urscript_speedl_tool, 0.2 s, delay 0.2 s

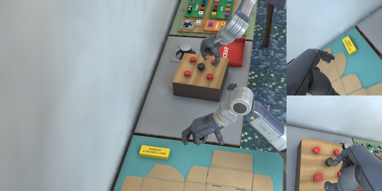R 160 1113 1397, 0 100 0, -63 0 78, 26, tips 15 18 125, 15 75 126, 6 44 74, -10 40 66, -21 39 60. L 92 1125 982, 0 100 0, 99 0 -17, 96, tips 15 12 123, 23 -106 124, 6 -106 125, -10 -40 66, -21 -39 60. Base. Camera 1288, -7 67 74, 100 10 0

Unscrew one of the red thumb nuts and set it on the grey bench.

speedl(in_tool([0.000, 0.001, 0.082, 0.00, 0.00, 0.13]), a=5) # right
rq_move(243) # right
set_thumb([0.001, 0.010, -0.001]) # right
set_index([-0.002, 0.013, 0.003]) # right
set_middle([0.000, 0.000, 0.002]) # right
set_ring([0.000, 0.000, 0.002]) # right
set_little([0.005, -0.003, -0.003]) # right
speedl(in_tool([0.000, 0.000, 0.000, 0.00, 0.00, 0.00]), a=5) # left
rq_move(0) # left
set_thumb([0.000, 0.000, 0.000]) # left
set_index([0.000, 0.000, 0.000]) # left
set_middle([0.000, 0.000, 0.000]) # left
set_ring([0.000, 0.000, 0.000]) # left
set_little([0.000, 0.000, 0.000]) # left
set_base([0.000, 0.000, 0.00])
